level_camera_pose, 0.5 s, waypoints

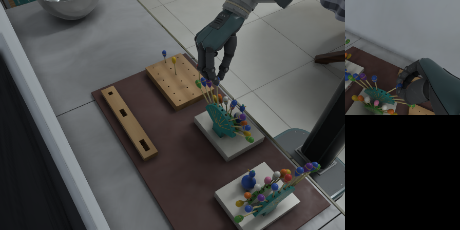R 100 506 506, 6 95 -29, -86 -10 -51, 1, tips 15 39 124, 24 58 125, 6 53 124, -10 43 56, -22 42 51. Base. Camera 1585, 0 79 62, 100 0 0
R525626376506595471414490449001t500500500i500500500m500500500r500500500l500500500 B500500500

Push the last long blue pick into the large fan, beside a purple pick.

R525628376506595471414490449000t502514495i497487495m500497499
